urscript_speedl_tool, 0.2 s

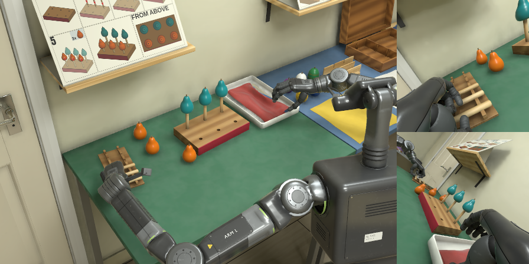R 323 988 1415, -58 82 3, -82 -58 -1, 62, tips 15 8 124, 21 85 125, 4 85 125, -13 86 121, -27 88 109. L -242 1060 1070, 13 90 41, 42 32 -85, 9, tips 17 -30 106, 18 -64 107, 6 -43 74, -10 -40 66, -21 -39 60. Base. Camera 1083, 0 62 78, 100 0 0

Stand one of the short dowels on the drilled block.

speedl(in_tool([0.000, 0.000, 0.000, 0.00, 0.00, 0.00]), a=5) # right
rq_move(89) # right
set_thumb([0.000, 0.000, 0.000]) # right
set_index([0.000, 0.000, 0.000]) # right
set_middle([0.000, 0.000, 0.000]) # right
set_ring([0.000, 0.000, 0.000]) # right
set_little([0.000, 0.000, 0.000]) # right
speedl(in_tool([-0.006, 0.005, 0.017, 0.00, 0.00, 0.00]), a=5) # left
rq_move(231) # left
set_thumb([0.000, 0.000, 0.000]) # left
set_index([0.000, 0.000, 0.000]) # left
set_middle([0.000, 0.000, 0.000]) # left
set_ring([0.000, 0.000, 0.000]) # left
set_little([0.000, 0.000, 0.000]) # left
set_base([0.000, 0.000, 0.00])
